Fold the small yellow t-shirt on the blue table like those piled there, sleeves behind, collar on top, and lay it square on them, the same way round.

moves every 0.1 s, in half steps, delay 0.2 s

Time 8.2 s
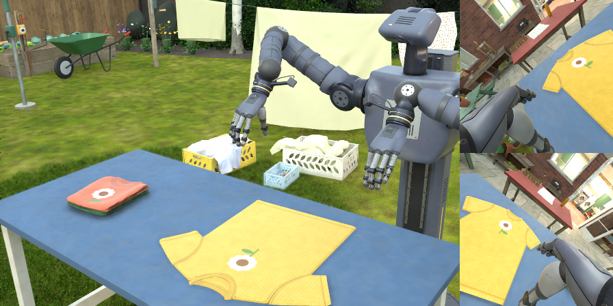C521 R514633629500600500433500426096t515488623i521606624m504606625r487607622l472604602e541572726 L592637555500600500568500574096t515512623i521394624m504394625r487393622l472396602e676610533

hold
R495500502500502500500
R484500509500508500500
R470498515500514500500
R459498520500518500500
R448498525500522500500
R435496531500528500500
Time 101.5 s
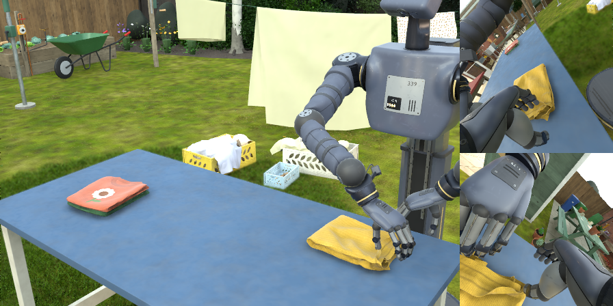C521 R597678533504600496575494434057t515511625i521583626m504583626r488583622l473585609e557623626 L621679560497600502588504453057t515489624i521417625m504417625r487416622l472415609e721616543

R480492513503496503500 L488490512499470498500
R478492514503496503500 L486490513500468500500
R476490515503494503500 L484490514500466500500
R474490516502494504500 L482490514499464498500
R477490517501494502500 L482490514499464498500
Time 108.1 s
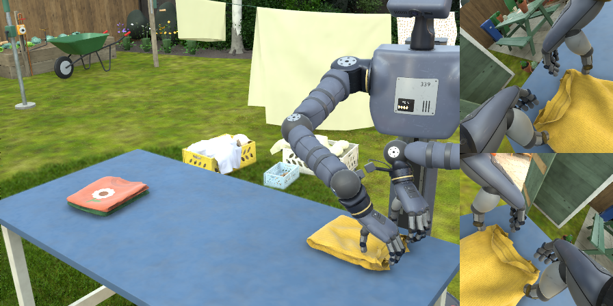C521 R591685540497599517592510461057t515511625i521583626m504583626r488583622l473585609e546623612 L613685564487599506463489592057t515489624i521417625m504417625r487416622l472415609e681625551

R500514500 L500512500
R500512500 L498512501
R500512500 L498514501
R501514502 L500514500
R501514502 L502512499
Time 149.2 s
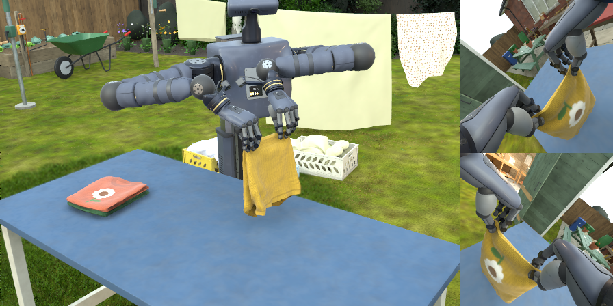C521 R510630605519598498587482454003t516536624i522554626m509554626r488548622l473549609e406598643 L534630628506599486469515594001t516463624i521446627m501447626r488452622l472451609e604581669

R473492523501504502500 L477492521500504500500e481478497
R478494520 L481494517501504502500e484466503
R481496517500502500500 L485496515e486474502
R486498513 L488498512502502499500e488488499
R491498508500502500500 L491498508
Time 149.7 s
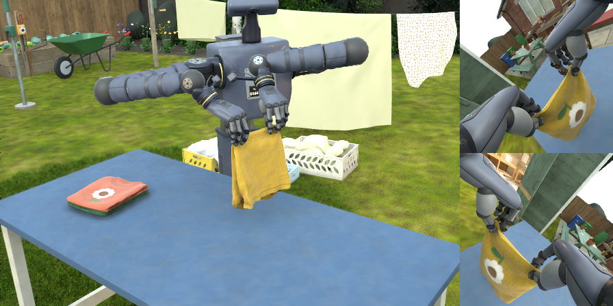C521 R502628612518598498585483451003t516536624i522553626m509554626r488548622l473549609e399596652 L527628634505599486471515595001t516463624i521446627m501447626r488452622l472451609e599576668

R495500504 L495498504500502500500
R498500501
hold
hold
L500500500
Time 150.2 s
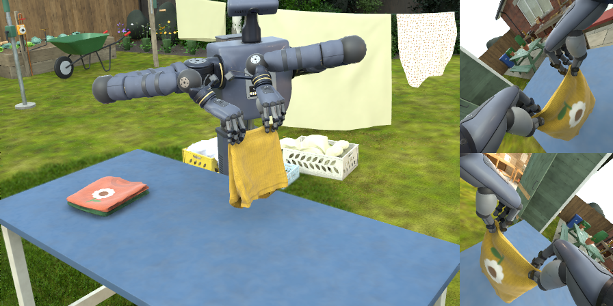C521 R500628613519598497585483450003t516536624i522553626m509554626r488548622l473549609e397596656 L526628635505599486473515595001t516463624i521446627m501447626r488452622l472451609e597574667

hold
hold
hold
hold
hold
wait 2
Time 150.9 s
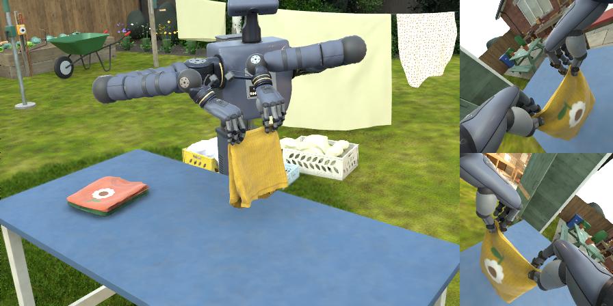C521 R500628613519598497585483450003t516536624i522553626m509554626r488548622l473549609e397596656 L526628635505599486473515595001t516463624i521446627m501447626r488452622l472451609e597574667

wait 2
R497496503503500503500 L497496503503500503500
R492492508507500506500 L492492508506500504500
R486488513508500508500 L489488514508500508500
R481484517511502510500 L483486516511500510500
R480482520514502511500 L482484519514502511500
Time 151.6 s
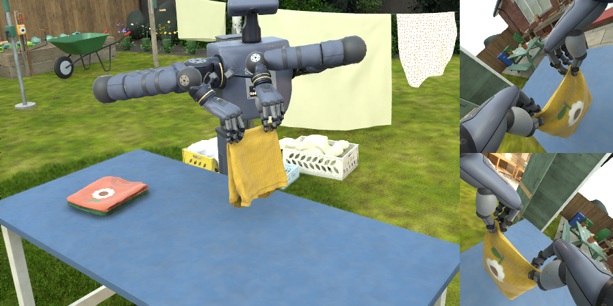C521 R499627614516599500585486450003t516536624i522553626m509554626r488548622l473549609e397595655 L524627636503599489472511595001t516463624i521446627m501447626r488452622l472451609e597574667

R482482519514500511500 L482482519514502511500e498484505
R482484519514500511500 L482482519514500511500e500470509
R480484520514500511500 L482482519514500511500e501480506
R480482520514500511500 L482484519514502511500
R479482518512502512500 L482484519514502511500
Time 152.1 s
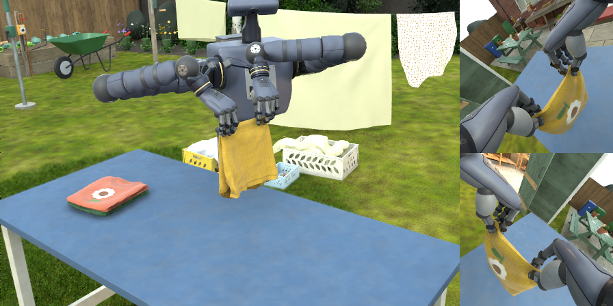C521 R494622620506599512585501448002t516536624i522553626m509554626r488548622l473549609e398595655 L519622642492600501473497596001t516463624i521446627m501447626r488452622l472451609e597572668

R481484517512502512500 L483484516512500512500
R483486516514500511500 L483484516511500510500
R487488515510500509500 L487488515510500509500
R490492511507500506500 L490492511507500506500
R493496505504500505500
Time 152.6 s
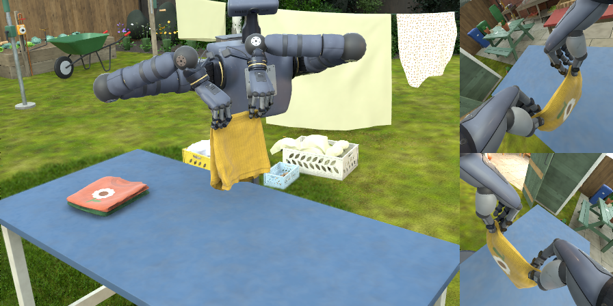C521 R488618625496597524584516448002t516536624i522553626m509554626r488548622l473549609e399594653 L514618647482598513474483595001t516463624i521446627m501447626r488452622l472451609e597572668

hold
hold
hold
hold
hold
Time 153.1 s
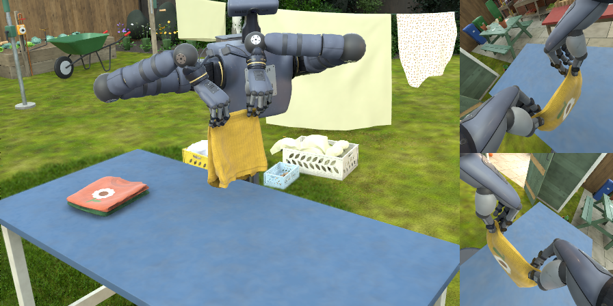C521 R487617626494596526584519449002t516536624i522553626m509554626r488548622l473549609e399594652 L512617648480597514475481595001t516463624i521446627m501447626r488452622l472451609e596573668

L503500501
hold
hold
hold
hold
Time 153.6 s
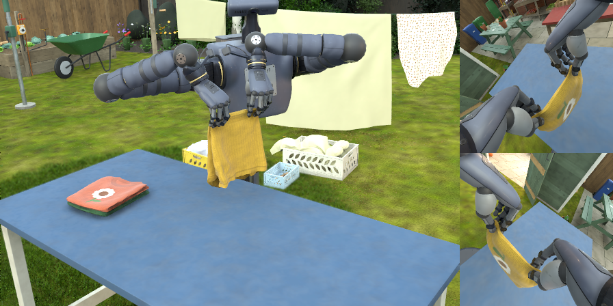C521 R487617626494596526584519449002t516536624i522553626m509554626r488548622l473549609e399594652 L513617648480597514474481595001t516463624i521446627m501447626r488452622l472451609e597573668

hold
hold
hold
hold
hold
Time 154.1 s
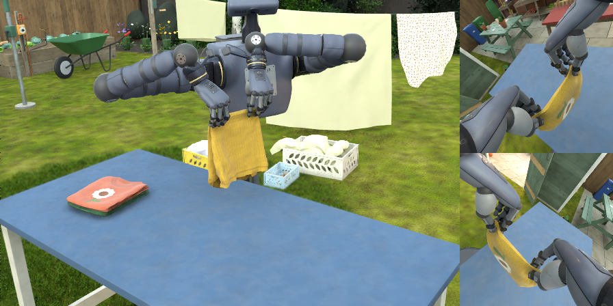C521 R487617626494596526584519449002t516536624i522553626m509554626r488548622l473549609e399594652 L513617648480597514474481595001t516463624i521446627m501447626r488452622l472451609e597573668

B500500498
B500500492
B500500483
B500500474
L496498502 B500500466
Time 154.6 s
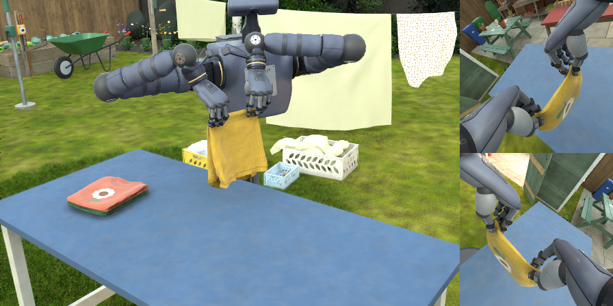C521 R485617626494596526583519447002t516536624i522553626m509554626r488548622l473549609e399594653 L512617648480597515476481595001t516463624i521446627m501447626r488452622l472451609e596573667

L496498502502502499500 B500500459
R498498501 B500500452
B500500445
B500500439
R499500503 B500500434
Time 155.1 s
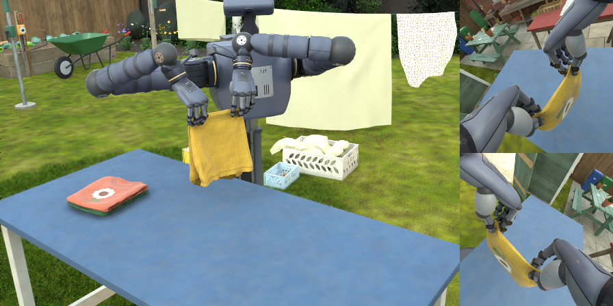C521 R469617632498596527574519436002t516536624i522553626m509554626r488548622l473549609e388594670 L498617649483597518491480598001t516463624i521446627m501447626r488452622l472451609e585573656

B500500429
R498500501 B500500425
L501500502 B500500422
B500500420
B500500418
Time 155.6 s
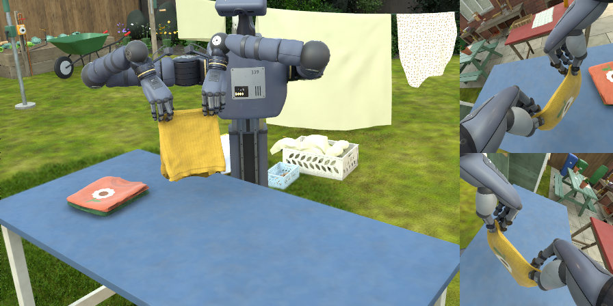C521 R443617647505596527554519418002t515536624i522553626m509554626r488548622l473549609e375594704 L475617656489597522517480596001t516462624i521446627m501447626r488452622l472451609e563573640

B500500418
R501498502 B500500418
B500500419
B500500421
Lm504515492 B500500425
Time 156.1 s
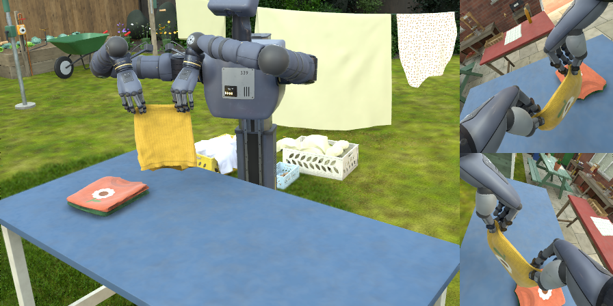C521 R419617673513596524527519406002t515537624i522553626m509555626r487548622l473549609e372594748 L452617672496597524546480586001t517462624i521445627m501447626r488453622l472451609e531573630

B500500429
Lt505455472 B500500433
B500500438
Lm500516491 B500500444
Rt508545473 B500500451
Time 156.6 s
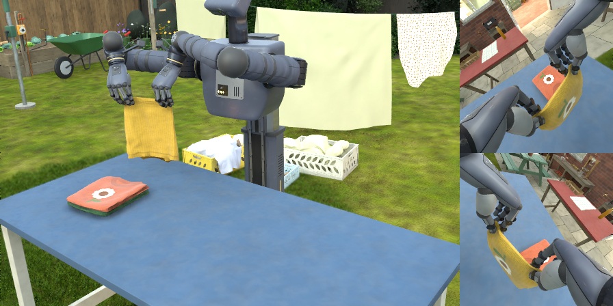C521 R405617701519596519500519402002t514537624i522553626m510555626r487548622l473549609e381594787 L437617691503597524568480571001t518462624i521445627m506447626r488453622l472451609e500573629

B500500458
R501500497 B500500466
B500500473
B500500481
L501500497 B500500490
